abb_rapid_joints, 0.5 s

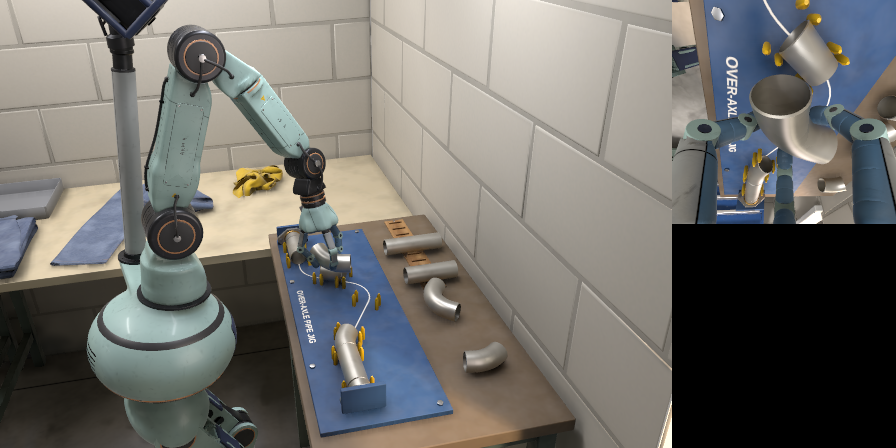R joints 3 4 138 -24 28 50, 317 -65 98, 8 -20 -98, 84 -51 18, 47, tips 0 -28 145, 32 18 147, -25 15 146. Torso joints 283. Base. Camera -200 -1234 861, 38 80 -46, 90 -44 -4
MoveAbsJ [2.8,3.6,137.7,-24.0,28.0,50.0], vmax, fine, tool0;
g_MoveTo 46.6;
Set_thumb [0.0,-28.3,145.5];
Set_index [31.7,18.2,146.7];
Set_middle [-24.6,15.4,145.7];
Set_torso [283.3];
Set_base [0.0,0.0,0.0];

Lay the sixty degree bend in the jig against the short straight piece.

MoveAbsJ [-18.3,11.1,131.1,-22.9,45.2,78.1], vmax, fine, tool0;
g_MoveTo 31.3;
Set_thumb [1.0,-18.6,142.3];
Set_index [5.7,5.1,135.7];
Set_middle [-7.7,13.4,139.8];
